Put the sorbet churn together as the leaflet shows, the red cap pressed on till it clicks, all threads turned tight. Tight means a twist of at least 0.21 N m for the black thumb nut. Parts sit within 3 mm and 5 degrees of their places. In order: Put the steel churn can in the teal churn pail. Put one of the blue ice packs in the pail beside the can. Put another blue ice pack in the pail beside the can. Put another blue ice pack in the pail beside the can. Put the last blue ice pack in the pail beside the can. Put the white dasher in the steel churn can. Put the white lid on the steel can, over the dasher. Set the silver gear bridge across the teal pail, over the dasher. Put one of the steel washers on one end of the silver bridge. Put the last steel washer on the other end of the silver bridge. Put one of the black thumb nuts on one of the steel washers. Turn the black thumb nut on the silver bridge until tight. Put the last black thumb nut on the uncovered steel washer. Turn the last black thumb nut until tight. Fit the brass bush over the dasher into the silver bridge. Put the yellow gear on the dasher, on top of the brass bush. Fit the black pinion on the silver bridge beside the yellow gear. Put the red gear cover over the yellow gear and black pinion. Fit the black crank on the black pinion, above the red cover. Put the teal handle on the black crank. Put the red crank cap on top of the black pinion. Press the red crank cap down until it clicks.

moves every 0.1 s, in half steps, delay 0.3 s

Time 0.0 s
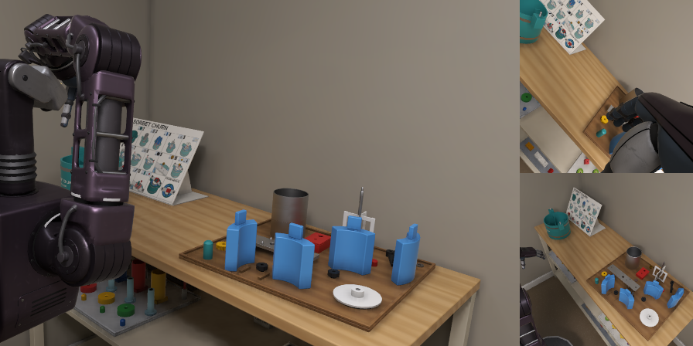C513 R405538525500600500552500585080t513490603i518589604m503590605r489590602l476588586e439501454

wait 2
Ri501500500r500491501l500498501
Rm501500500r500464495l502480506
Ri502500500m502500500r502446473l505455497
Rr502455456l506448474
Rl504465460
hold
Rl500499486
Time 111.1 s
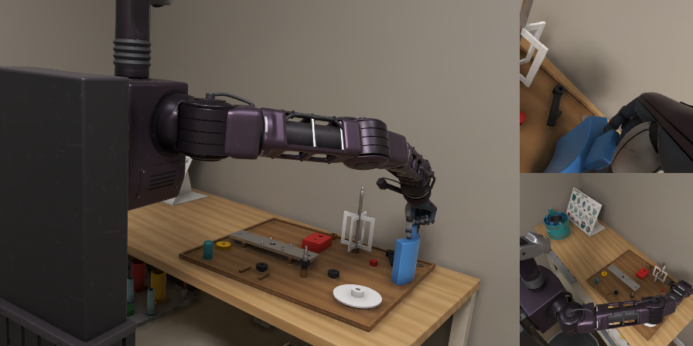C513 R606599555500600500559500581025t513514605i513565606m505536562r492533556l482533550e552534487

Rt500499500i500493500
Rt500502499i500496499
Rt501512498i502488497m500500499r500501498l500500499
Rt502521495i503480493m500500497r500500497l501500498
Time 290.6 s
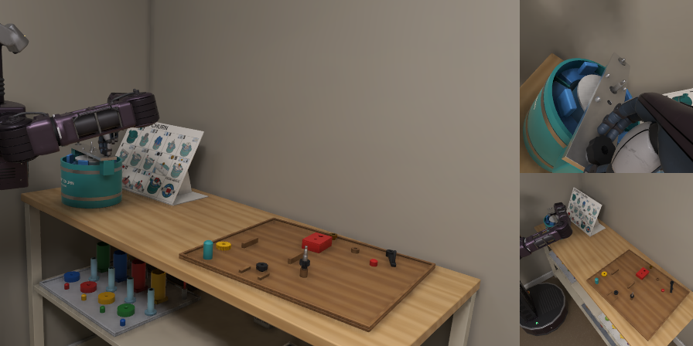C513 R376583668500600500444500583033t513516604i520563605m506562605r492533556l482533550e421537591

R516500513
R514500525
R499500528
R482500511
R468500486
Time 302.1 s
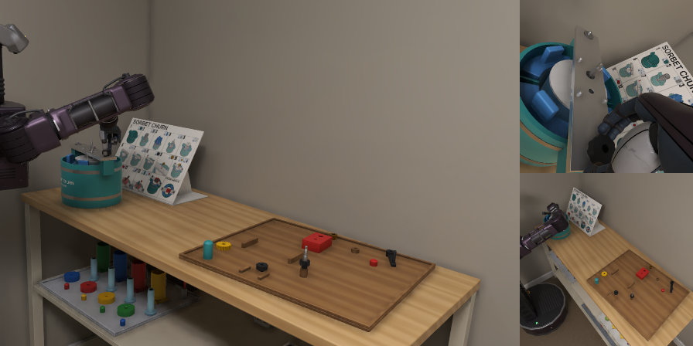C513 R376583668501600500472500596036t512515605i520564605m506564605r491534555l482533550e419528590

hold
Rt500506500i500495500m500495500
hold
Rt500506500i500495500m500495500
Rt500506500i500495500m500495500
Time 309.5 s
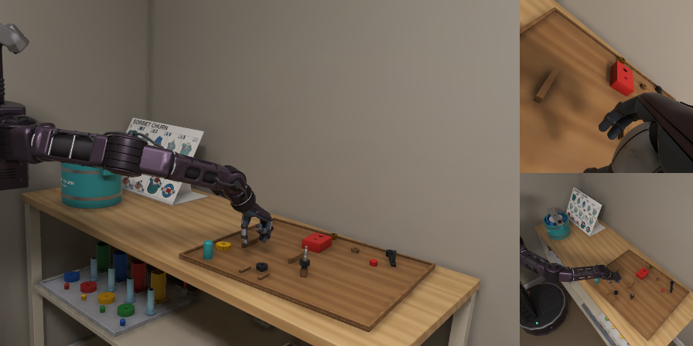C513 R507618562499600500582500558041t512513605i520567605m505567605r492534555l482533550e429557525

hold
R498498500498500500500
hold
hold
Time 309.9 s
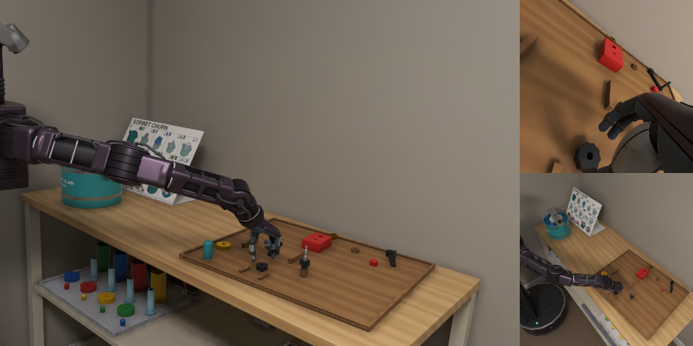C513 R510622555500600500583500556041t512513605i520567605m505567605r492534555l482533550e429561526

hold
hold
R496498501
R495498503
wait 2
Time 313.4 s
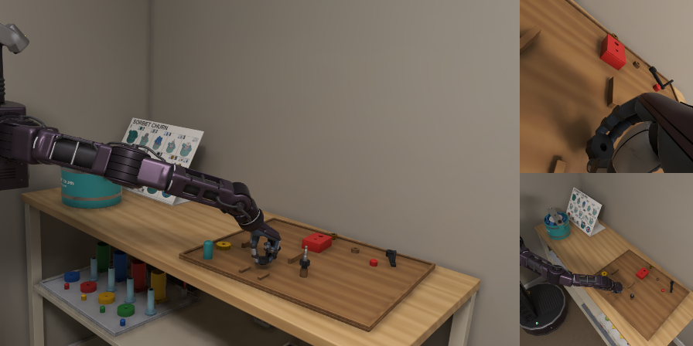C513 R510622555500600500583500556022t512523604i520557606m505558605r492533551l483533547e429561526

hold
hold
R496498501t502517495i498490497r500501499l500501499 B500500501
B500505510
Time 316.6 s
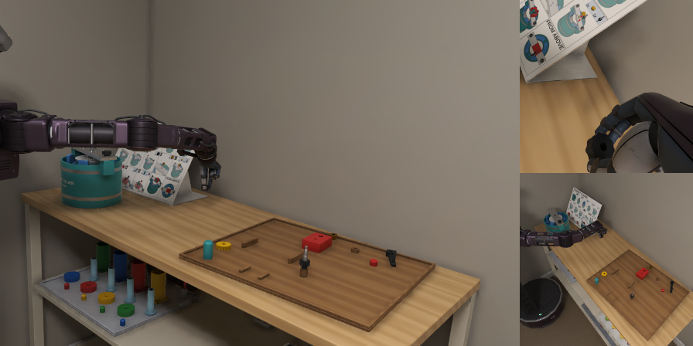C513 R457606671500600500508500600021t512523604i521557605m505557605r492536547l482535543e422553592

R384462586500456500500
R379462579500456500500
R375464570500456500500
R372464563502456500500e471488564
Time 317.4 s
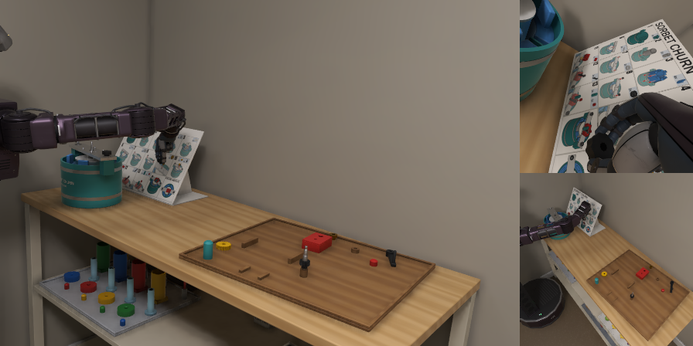C513 R411592702500600500450500587021t512523604i521557605m505557605r492536547l482535543e413548618

R362462530500454502500e449488562
R357462523500454502500e444484560
R356462517500454502500t501520493i499487496m500492497
R355464511499454504500
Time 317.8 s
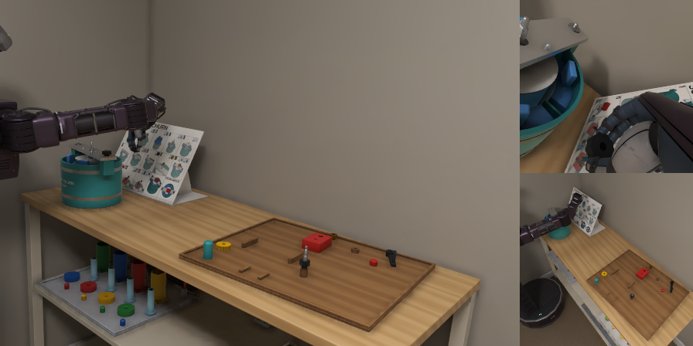C513 R384585710499600499426500567021t514523605i520558606m505557605r492536547l482535543e404545630

R356462507499454504500
R360466506499454504500e421488552
R371472504501458504500e419486552
R404498502501470504500
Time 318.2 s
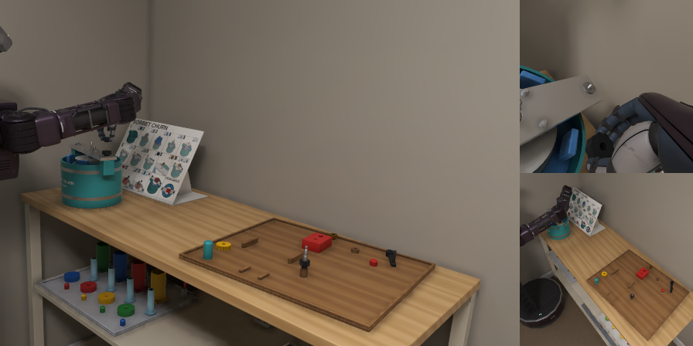C513 R357578712498600498409499541021t513523605i520557605m505557605r492536547l482535543e391542642

R443524501500482502500
R478526500
hold
hold
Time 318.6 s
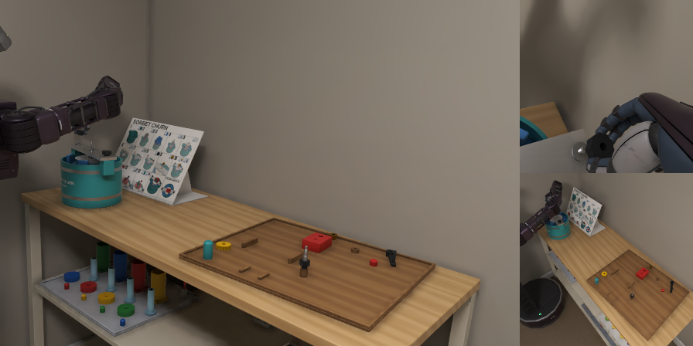C513 R337576713496600498402497520021t513523605i520557605m505557605r492536547l482535543e379542649

hold
hold
Rt501519493
R500500498
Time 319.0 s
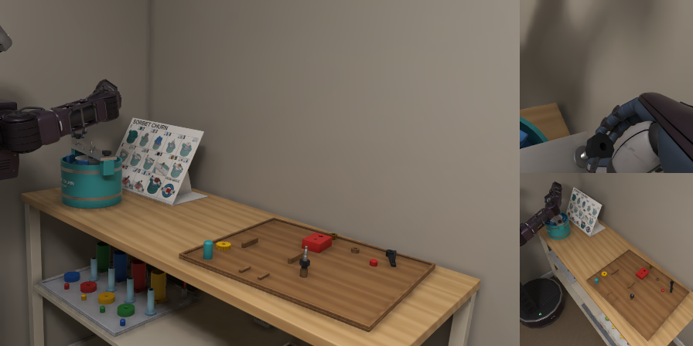C513 R337578713496600498402497519021t513523605i520557605m505557605r492536547l482535543e379543649

hold
hold
hold
R498508498500500498500
R497514493
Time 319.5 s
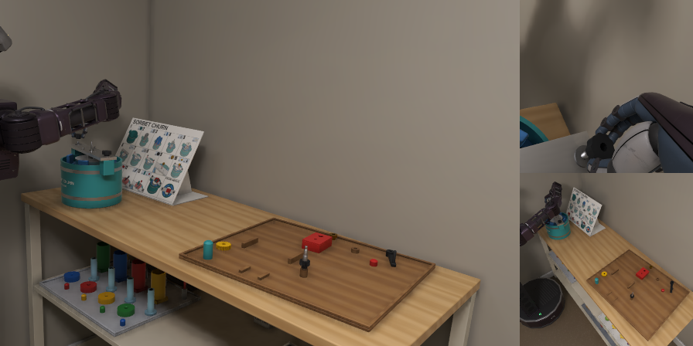C513 R337578713496600498402497519021t512523604i520557605m505557605r492536547l482535543e379543649

R497518493500500498500
R498516498
R498512500
R498506500
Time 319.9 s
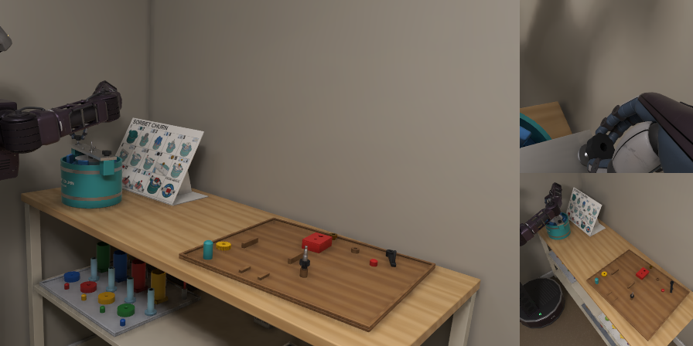C513 R337580712497600498402497519021t512523604i520557605m505557605r492536547l482535543e380544649

hold
hold
R498502498500504498500
R498502498500508498500
R498502498500514500500
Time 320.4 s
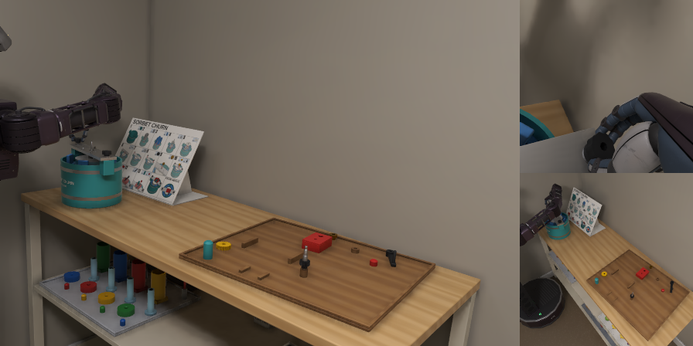C513 R337582713497600498402498519021t512524604i520557605m505557604r492536547l482535543e380545649

R500502500500526500500
R500502500500562500500t505519494e545468466
R500502498500594498500
R498502498500610500500
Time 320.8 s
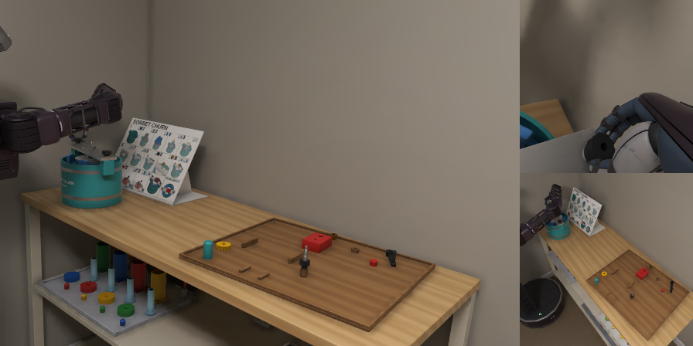C513 R337582712497600498403498525021t510523604i520557605m505557604r492536547l482535543e383544647

R496502497502608502500e483378460
R496502497502602502500
R496502497500598500500
R496502497498598500500e388400491
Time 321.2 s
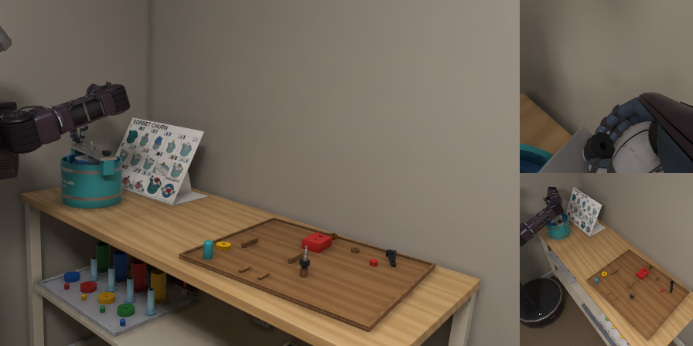C513 R337582712498600500435499576021t512523604i521557605m505557604r492536547l482535543e388528639

R496502497500604500500e406444504
R496502499500606498500e437492520
R496502499502614498500e454528538
R496502501500618498500e462554552
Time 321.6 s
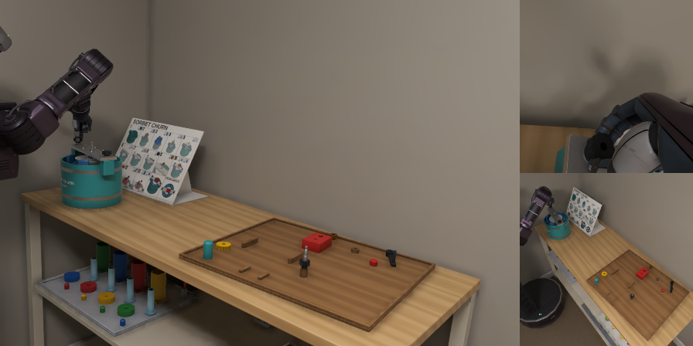C513 R336582712497600501495499600021t512523604i521557605m505557604r492536547l482535543e369508637

R496502501500620498500e455568556
R498502502498612500500e420544544
R498498500500574500500
R496494499500534498500e454498505
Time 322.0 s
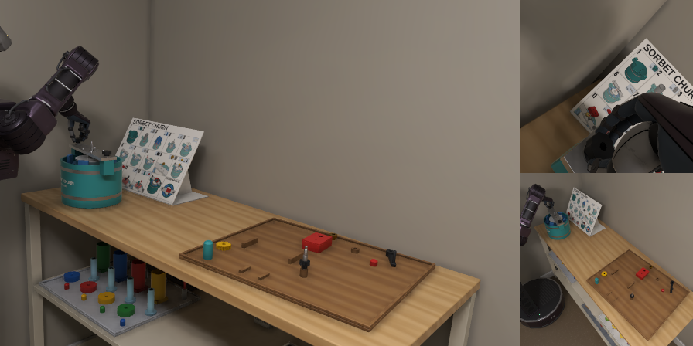C513 R336582712499600503566498575021t512523604i521557605m505556604r492536547l482535543e361516645

R498496500
hold
hold
Rt503510498i499494499m500496499
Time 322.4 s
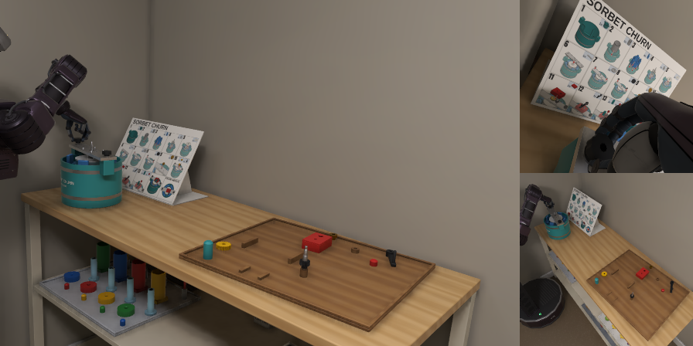C513 R336582712501600503591498541021t511523604i520556605m505556604r492536547l482535543e352518648

Rt500499500i500499500m500499500
Rt500498500i500502500m500502500
Rt500496500i500504500m500504500
Rt501493500i500508500m500508500r500500501l500500501
Rt501493500m500508500r500497503l500499504
Rt501495500i499504500m500504500r500499504
Rt501499500r500497504
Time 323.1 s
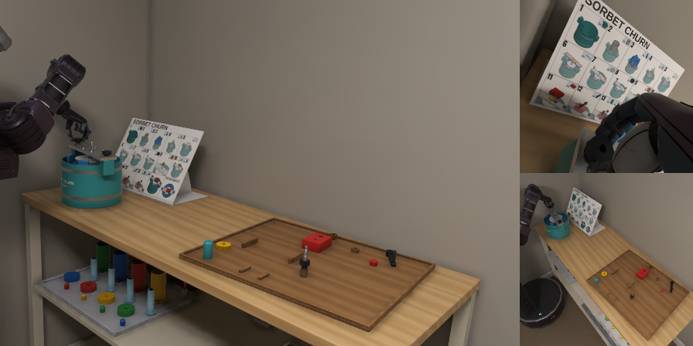C513 R336581713501600503591498541027t511519604i521559605m505559605r492536547l482535543e351518648

R500500498498476500500t501500500r500500505l501498503e529500497
R498502498498434500500l501499503e585512492
R500502498498398500500l501500503e632538489
R500500498500384500500r500500502l500500501e643562485
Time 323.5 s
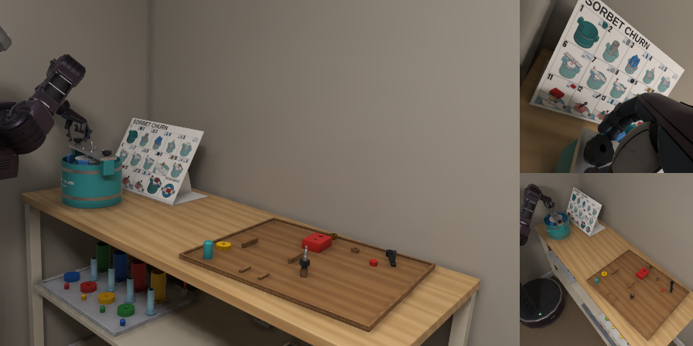C513 R336581713501600503591498542038t512514604i520565605m505565605r492534551l482534546e353518648

R502500498500382500500l500500501
R500500500500382500500
R496500499498382500500
R496500499498382500500
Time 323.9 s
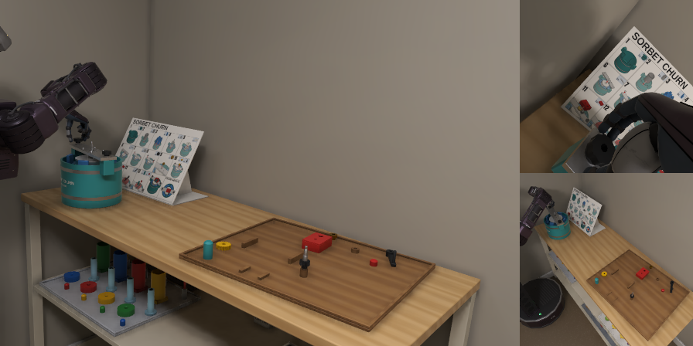C513 R336582712500600502546498589038t513514604i520565605m505565605r492534555l482533549e378526645

R498500500498386500500
R500502500500386500500
R498500502500400502500
R496500501500440502500
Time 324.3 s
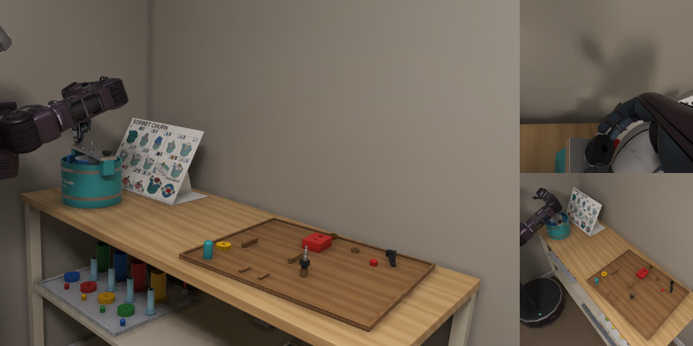C513 R336582712501600500470500595038t513514604i520565605m505565605r492534555l482533550e390536641

hold
R496500497500496500500
hold
hold
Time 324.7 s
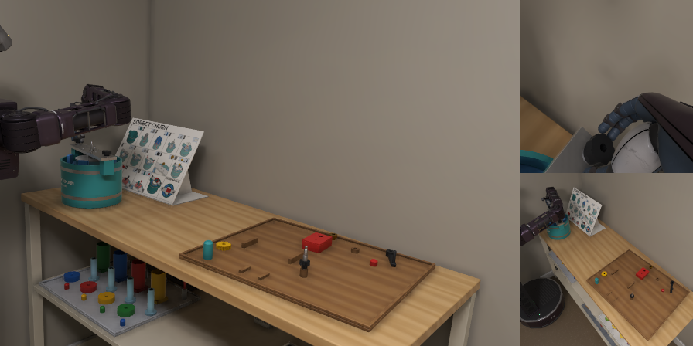C513 R336582713500600500425500566038t513514604i520565605m505565605r492534555l482533550e390545643

R506500509t500502500i500498500m501498500
R513500519t500505500i500497500
R505500525t500502500i500498500
R493500525t500508499i500496499m500497500
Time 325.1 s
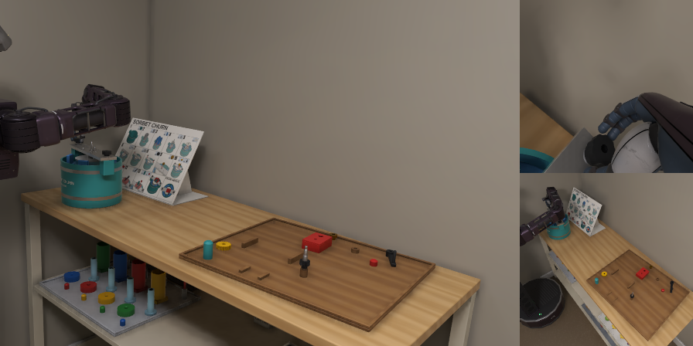C513 R336582712500600500424500565038t513514604i520565605m505565605r492534555l482533550e390546643

R481498504t500499500i501500500m500500501e489492506
R476498479i500501500e508484491
R466498463m500501500
R463500460i500501500
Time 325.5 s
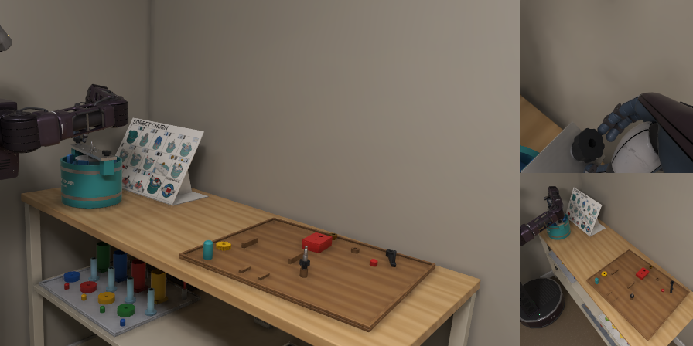C513 R337582717500600499424500565030t512518604i520561605m506562605r492534555l482533550e387546646

R484498458t505503500
R511500461t504504500
R532500490t501502500
R537500521500500500500
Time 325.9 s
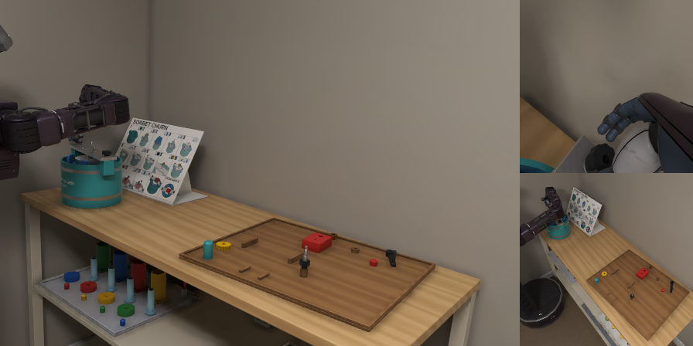C513 R332582711500600500424500565036t511514604i520563605m506563605r492534555l482533550e390543643

R537500542t499500500
R536502544
R511500539m499496500
R478500530i499496500m499499500
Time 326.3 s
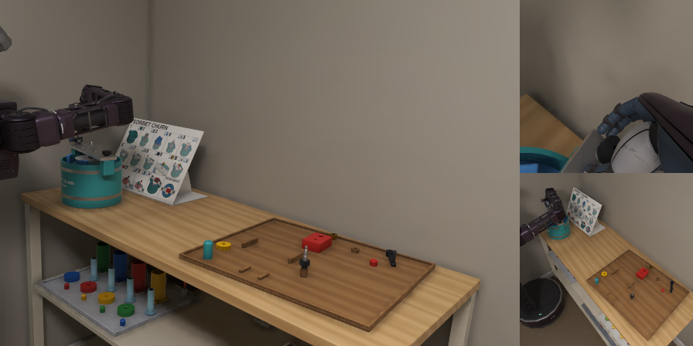C513 R337582710500600500424500565036t513516604i520563605m506567606r492534555l482533550e392545642

R458498504
R462500476e503484496
R466498463
R467498461t504502500
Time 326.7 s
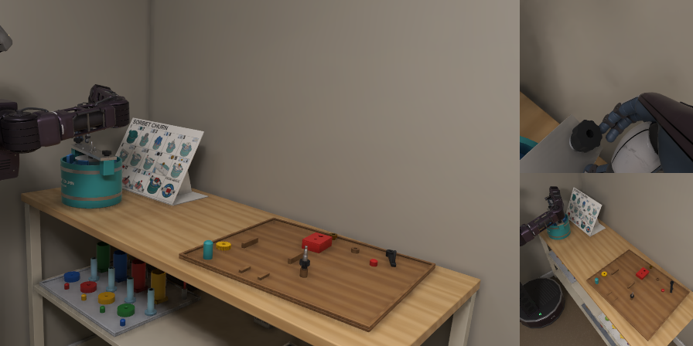C513 R338582717500600500424500565034t513516604i520563605m505562605r492534555l482533550e387546646

R484498458t505504500
R511500461t504505500
R532502490t501501500
R536500523
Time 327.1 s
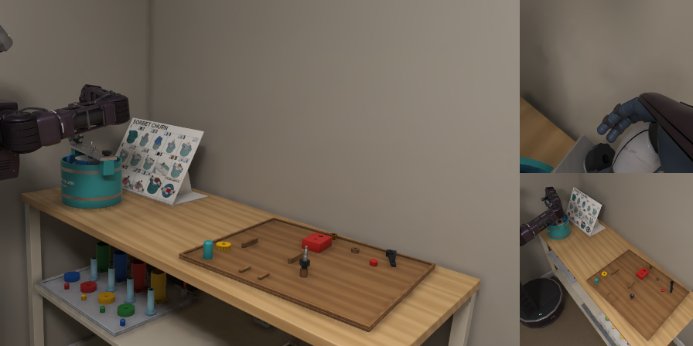C513 R332582711500600500424500565035t512514605i520562606m505562605r492534555l482533550e390543643

R537500542t499499500m500499500
R536502544
R511502539m500496499
R478500528m500499500
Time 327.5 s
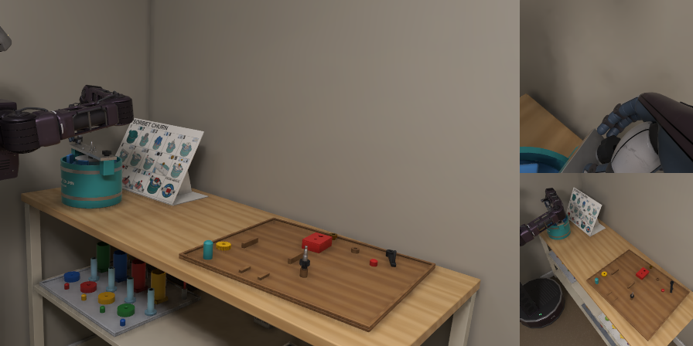C513 R337582710500600500424500565035t513516604i520562606m505566606r492534555l482533550e392545642

R459498502
R462498476e503484496
R466500463
R466500463t504502500
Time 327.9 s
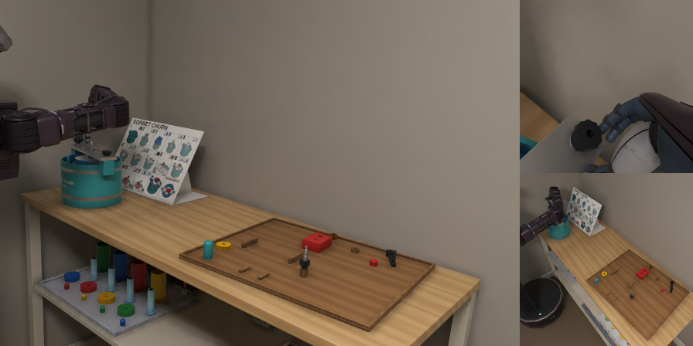C513 R338583717500600500424500565034t513516604i520562606m505562605r492534555l482533550e387546645

R483498460t505504500
R511498463t503504500
R533500488t501501500
R537500521
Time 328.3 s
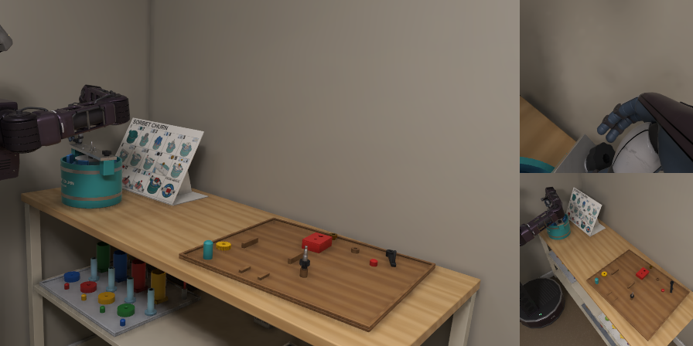C513 R332583711500600500424500565035t512514605i520562606m505562605r492534555l482533550e390543643

R537502542t499500500
R536502544
R511502539m500496499
R478500530m500499499
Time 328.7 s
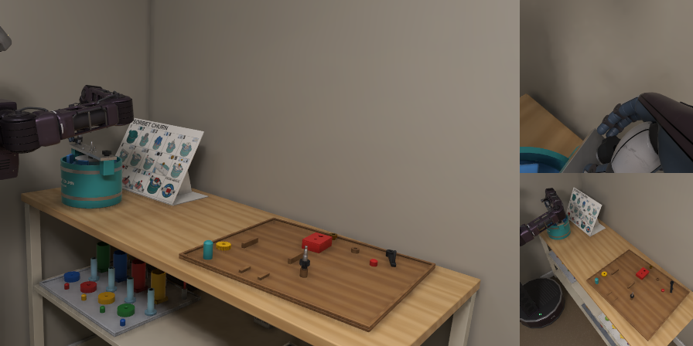C513 R337582710500600500424500565036t513516604i520563606m506567606r492534555l482533550e392545642

R458498504e480488510
R462498476m500501500
R466500463
R467500461t505501500
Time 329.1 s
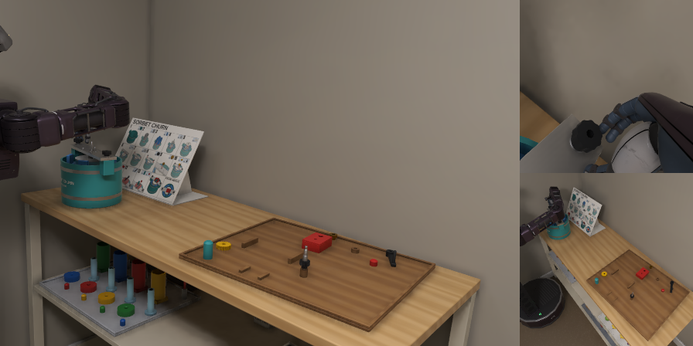C513 R338583717500600500424500565033t513516604i520562606m505562605r492534555l482533550e387546645

R484498458t506504500
R510498461t505505500
R532500490t501502500
R536500523t499500500
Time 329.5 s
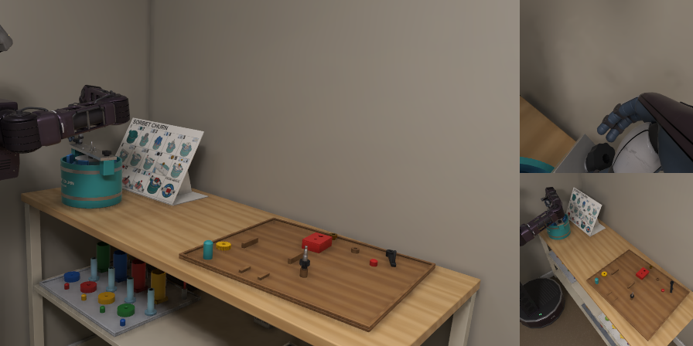C513 R332583711500600500424500565036t511514605i520562606m505563605r492534555l482533550e390543643

R537502542
R537502542
R514500523m499496500
R485500505m500499500e489490506
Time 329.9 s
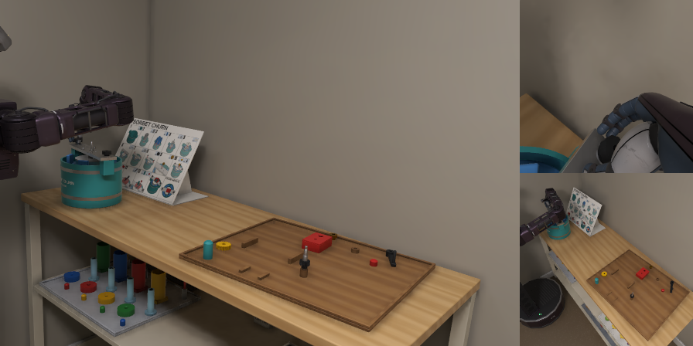C513 R337583710500600500424500565035t513517604i520562606m506566606r492534555l482533550e392545642

R470498488
R473498483
R486500487
hold
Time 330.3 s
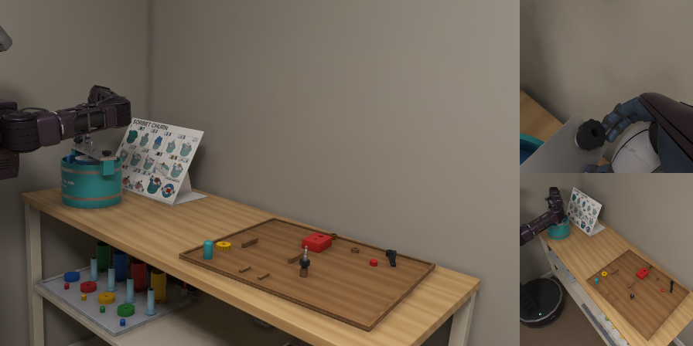C513 R339583714500600500424500565034t513516604i520563606m505562605r492534555l482533550e390545643

hold
hold
hold
hold
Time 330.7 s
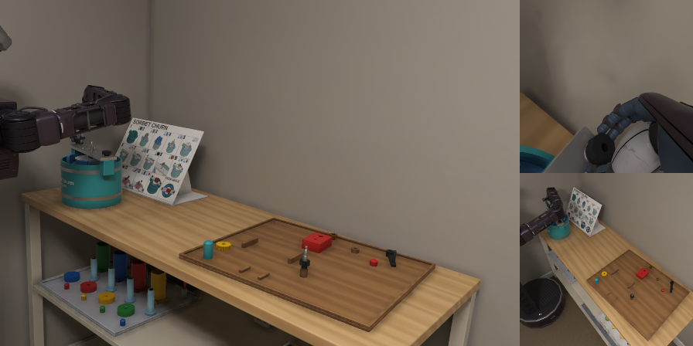C513 R336583712500600500424500565034t513516604i520562606m505562605r492534555l482533550e390544643

R505498507
R509498516
R503498527
R491498527
R481500504
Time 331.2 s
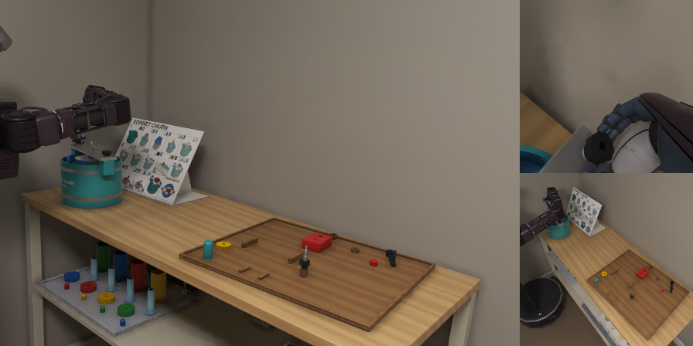C513 R337583714500600500424500565034t513516604i520562606m505562605r492534555l482533550e390545643

R476500477
R468498463
R465498461t504502500
R484498458t506505500
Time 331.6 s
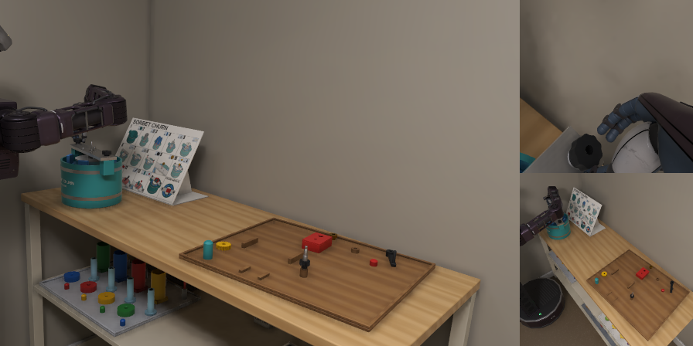C513 R335583716500600500424500565035t509514604i520562606m505562605r492534555l482533550e388545645

R510500461t505506500
R532500490t501501500e521498484
R537500521
R537500542
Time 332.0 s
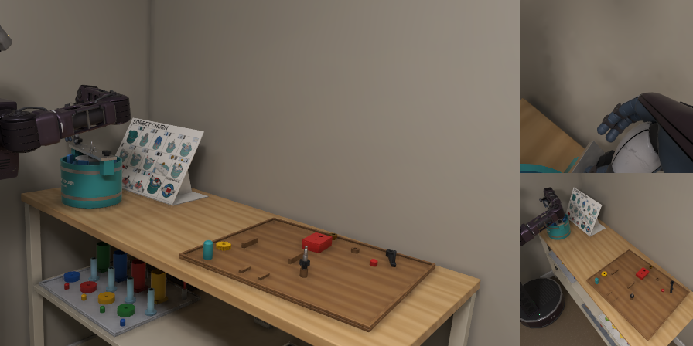C513 R333583708500600500424500565033t513516604i520562606m505562605r492534555l482533550e392544642

R534502543
R509500538m499496499
R478500530m500499500
R460498505
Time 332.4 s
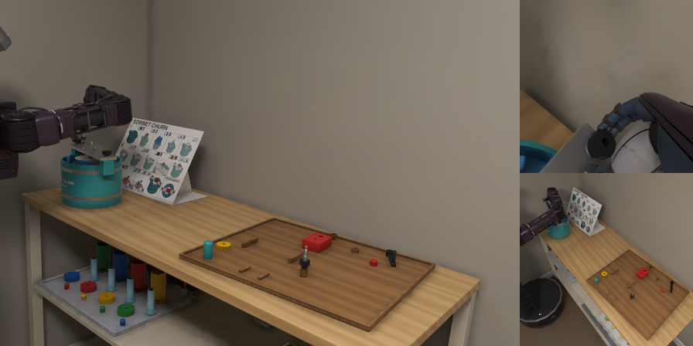C513 R339583714500600500424500565035t513516604i521566606m506563605r492534555l482533550e391545642

R462500476
R466498463e512484490
R465498461e510482490
R483498460t506505500
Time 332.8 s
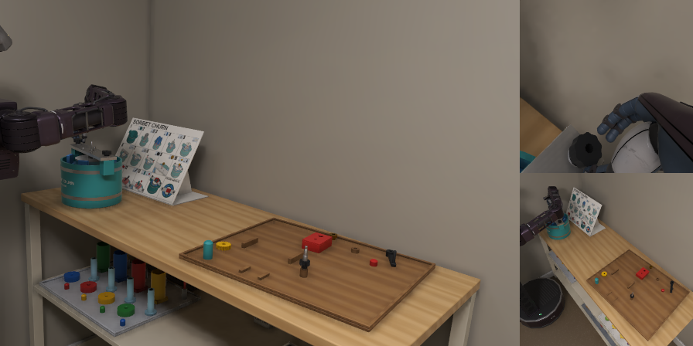C513 R335583716500600500424500565035t509514604i520562606m506562605r492534555l482533550e387545645

R510500461t504505500
R533500488t501502500
R537500521t499500500
R537500542
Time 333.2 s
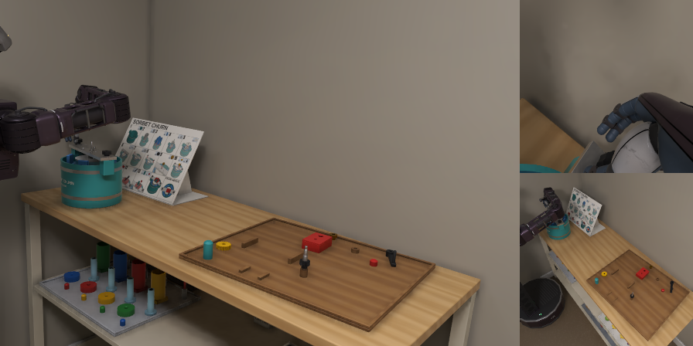C513 R333583708500600500424500565033t514516604i520562606m506562605r492534555l482533550e392543641

R536502544
R511502539m499496499
R478500530m499499500
R458498504
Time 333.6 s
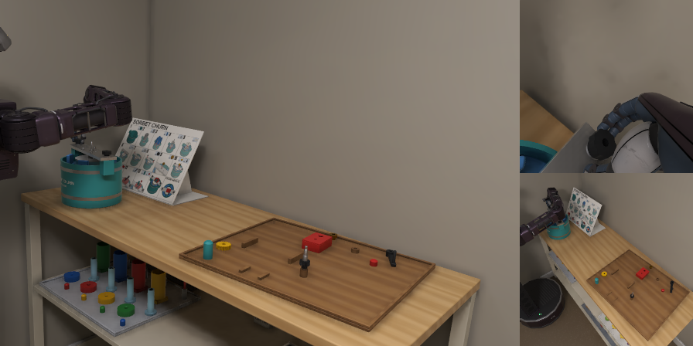C513 R339583714500600500424500565035t513516604i521566606m506563605r492534555l482533550e391545642

R462498476m500501500e503486496
R466500463e512482490
R465500461t505502500
R484498458t506504500
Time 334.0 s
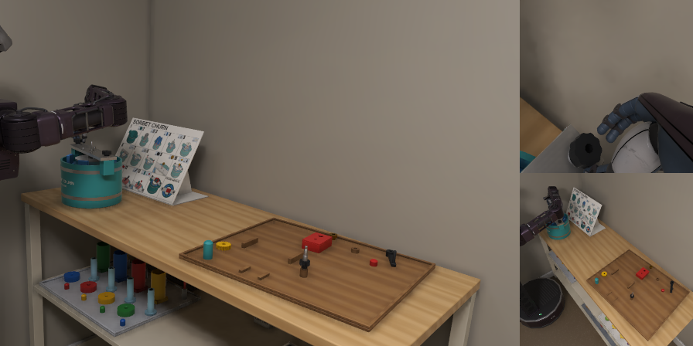C513 R335583716500600500424500565035t508514604i520562606m505562605r492534555l482533550e387545645

R510500461t505506500
R532500490t501502500
R537500521t499500500
R537500542
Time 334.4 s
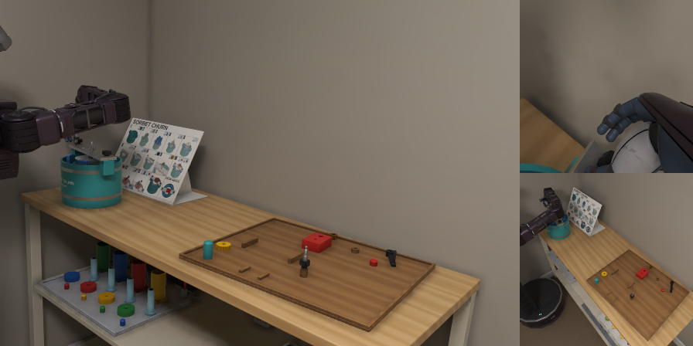C513 R333583708500600500424500565034t513516604i520562606m505563605r492534555l482533550e392543641

R536502544
R511500539m499496499
R476500530m500499500
R458498504e480488510
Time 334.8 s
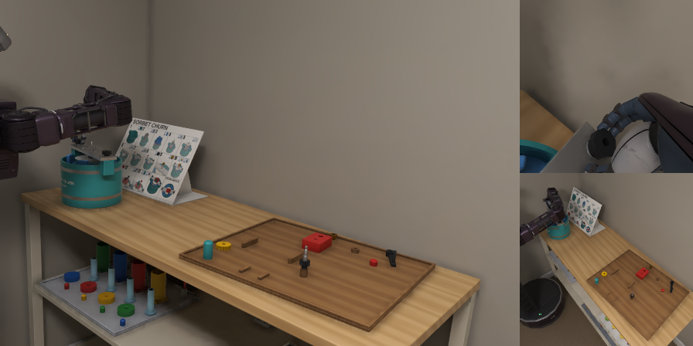C513 R340583714500600500424500565036t513516604i521566606m505564605r492534555l482533550e391546643

R462500476
R466498463
R465498461t505502500
R484498458t506505500
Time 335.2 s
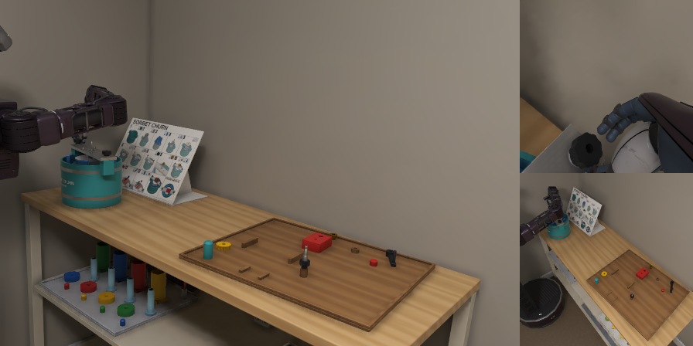C513 R335583716500600500424500565035t508514604i520562606m505563605r492534555l482533550e387544645

R511500461t505506500
R532500490t501501500
R537500521
R535500541t499499500
